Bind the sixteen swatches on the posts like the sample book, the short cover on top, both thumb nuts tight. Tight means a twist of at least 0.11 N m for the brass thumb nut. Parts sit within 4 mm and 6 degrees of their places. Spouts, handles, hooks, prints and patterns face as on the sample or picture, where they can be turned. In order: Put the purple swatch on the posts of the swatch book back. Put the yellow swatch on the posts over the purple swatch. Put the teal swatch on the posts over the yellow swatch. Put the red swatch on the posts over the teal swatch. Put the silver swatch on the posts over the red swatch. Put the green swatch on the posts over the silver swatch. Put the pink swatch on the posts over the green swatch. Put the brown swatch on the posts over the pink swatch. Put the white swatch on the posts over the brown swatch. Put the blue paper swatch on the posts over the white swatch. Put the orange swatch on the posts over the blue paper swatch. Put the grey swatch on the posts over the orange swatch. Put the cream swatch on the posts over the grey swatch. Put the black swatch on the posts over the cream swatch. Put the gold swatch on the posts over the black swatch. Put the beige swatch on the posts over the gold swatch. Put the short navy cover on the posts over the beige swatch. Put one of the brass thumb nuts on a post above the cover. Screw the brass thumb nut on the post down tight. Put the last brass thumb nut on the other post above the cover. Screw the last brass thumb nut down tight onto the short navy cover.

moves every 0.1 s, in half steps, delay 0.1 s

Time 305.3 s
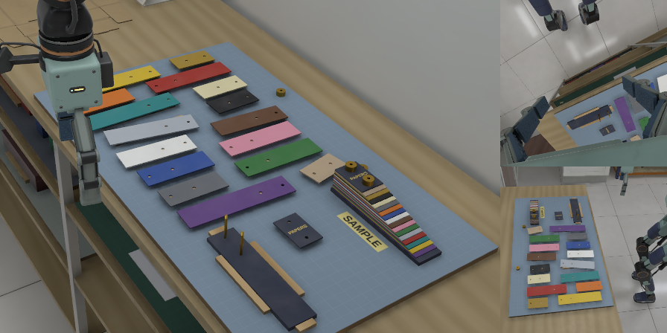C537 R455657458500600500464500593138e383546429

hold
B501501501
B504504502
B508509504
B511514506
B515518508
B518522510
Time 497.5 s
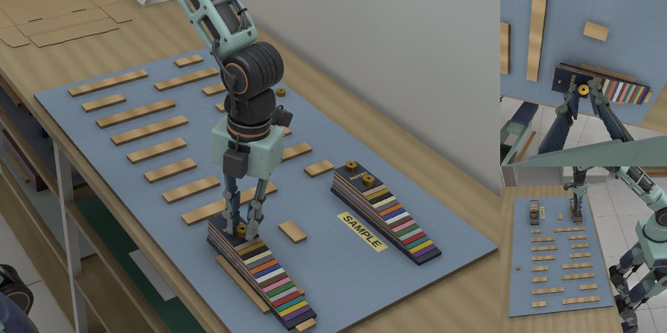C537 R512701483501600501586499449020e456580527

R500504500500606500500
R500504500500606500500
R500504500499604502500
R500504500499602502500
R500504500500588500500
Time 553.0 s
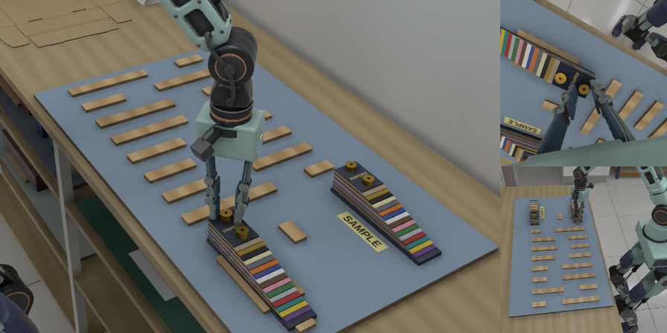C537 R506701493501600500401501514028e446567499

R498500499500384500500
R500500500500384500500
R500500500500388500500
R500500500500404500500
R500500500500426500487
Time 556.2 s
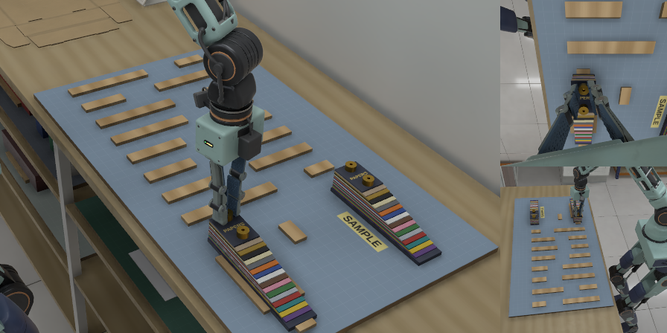C537 R506701493501600501573499569019e448570518

R499502497500608500500
R499502497500606500500
R498502499500608500500
R498502499499610502500
R498502499499608502500
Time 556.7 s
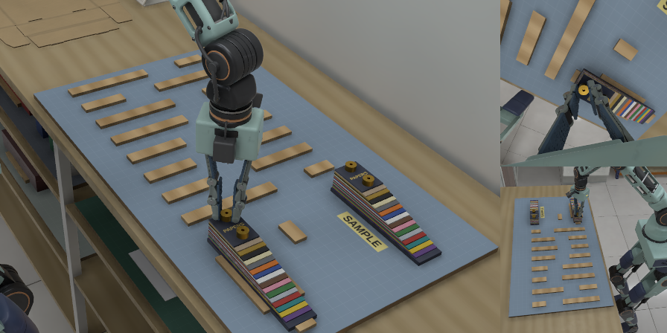C537 R506701493501600501596499473019e450573528

R500502500500608500500
R498502499500608500500
R498502499499608502500
R498502499499606502500
R497502501500604500500e505532541
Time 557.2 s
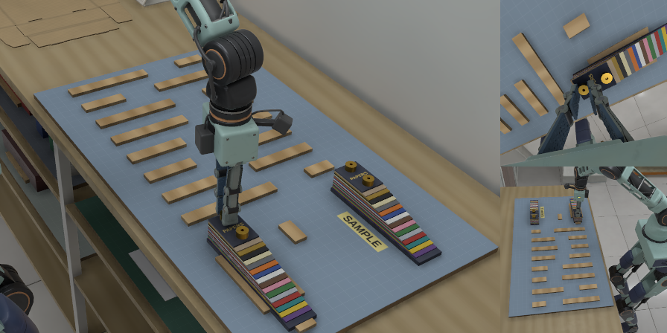C537 R506701493501600501526500403019e451580538

R497502501500590500500
R499502502499568502500
R499502502499538502500
hold
hold
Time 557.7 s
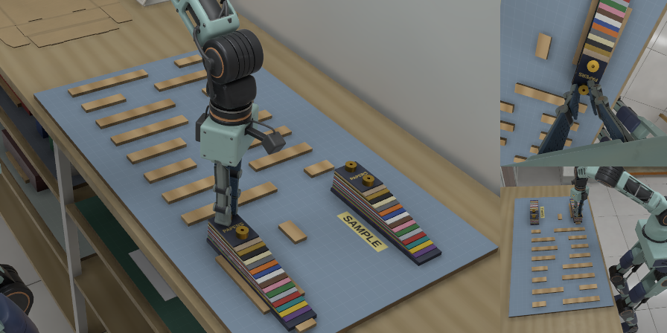C537 R506701493501600500464500407019e452586546

R499502502500500500510
R499502502500500500509
R500500500
hold
R501498498500494500500
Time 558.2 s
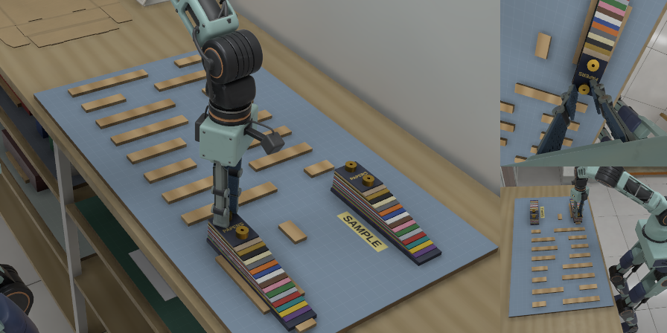C537 R506701493501600500464500407028e452586546

R500500500500470500500
R500500500500442500500
R500500500500414500500
R500500500500394500500
R500500500500384500500
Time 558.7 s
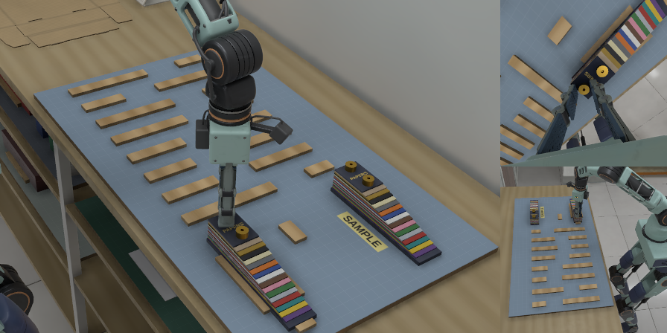C537 R506701493501600500515500401028e451582542

R500500500499384502500
R500500500499384502500
R500500500500384500500
R500498500500386500500
R500498500500386500500e496482466
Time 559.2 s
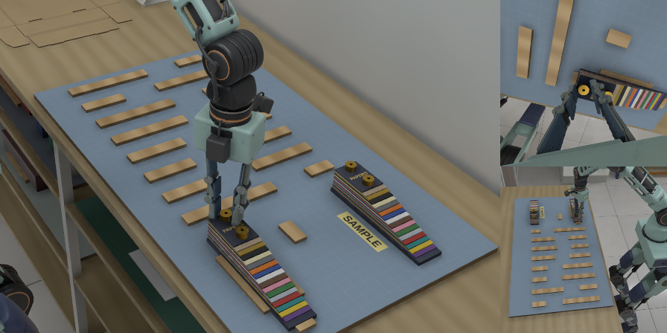C537 R506701493501600500595499469028e450575531

R502500501500384500500
R500500500500384500500
R500500500500384500500
R500500500500384500500
R500500500500386500500
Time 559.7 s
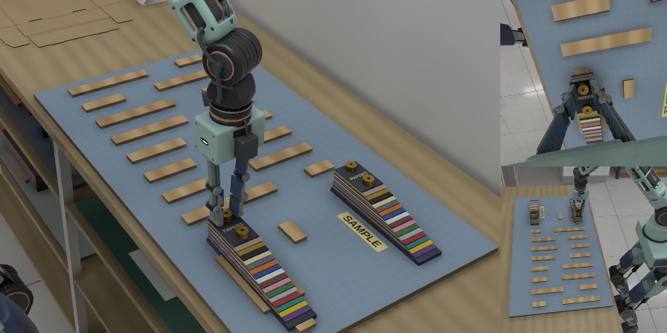C537 R506701493501600500570499571028e448570520

R500500500500384500500
R500500500499384502500
R500500500499384502500
R500500500500384500500
R500500500500386500500
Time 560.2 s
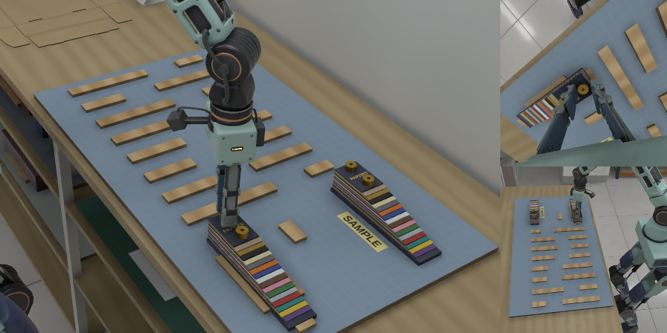C537 R506701493501600500467500595028e447568509

R500500500500386500500
R500500500500384500500
R498500499500384500500
R500498500500386500500
R500500500500386500500e496504469
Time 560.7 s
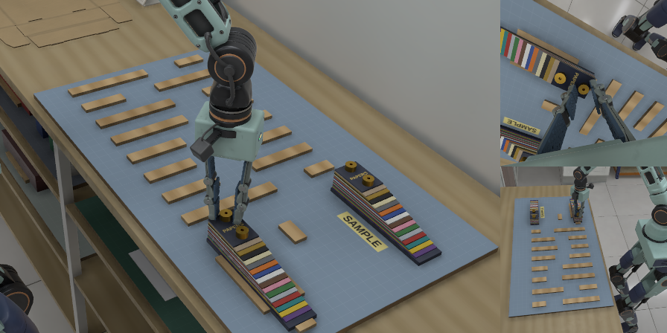C537 R506701493501600500401501513028e446567498

R500500500500384500500
R500500500499384502500
R500500500499388502500
R500502500502404501500
R500500500502428501485
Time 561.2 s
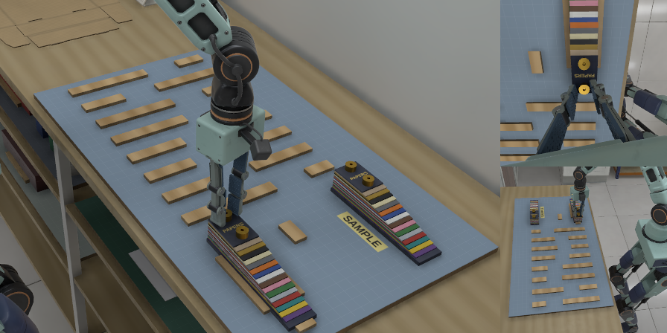C537 R506701493501600500441500419028e444568489

R500500500500460500500
R500500500501488498500
R500500500
R500500500500500500500
hold
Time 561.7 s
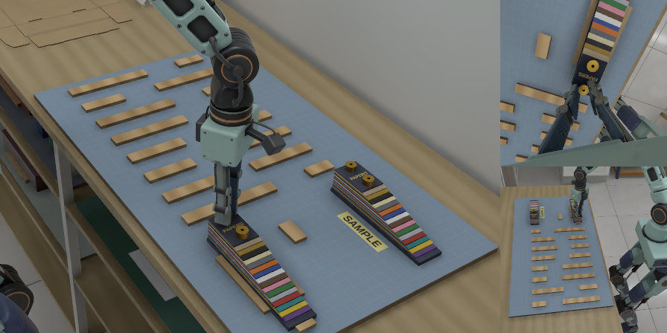C537 R506701493501600501464501407019e444569485

hold
R500500500500500500490
hold
hold
hold
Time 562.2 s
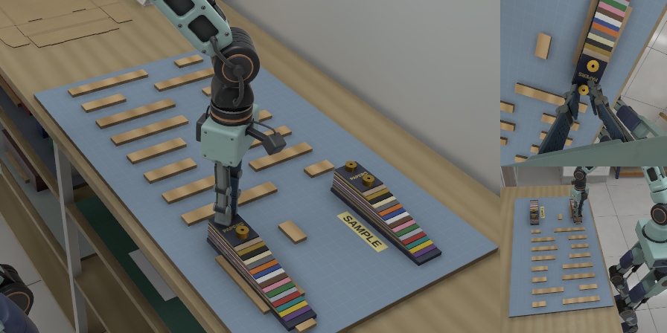C537 R506701493501600500464500407019e444569485

hold
R500500500500526500500
R500500500500556500500
R500500500500580500500
R500500500500594500500
R500500500500602500500
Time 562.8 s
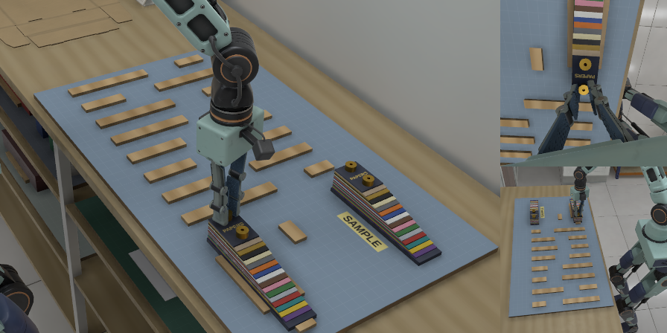C537 R506701493501600500432501426019e444568488

R500500500500604500500
R500500500500602500500
R502500501500602500500
R502500501500604500500
R502500501500604500500
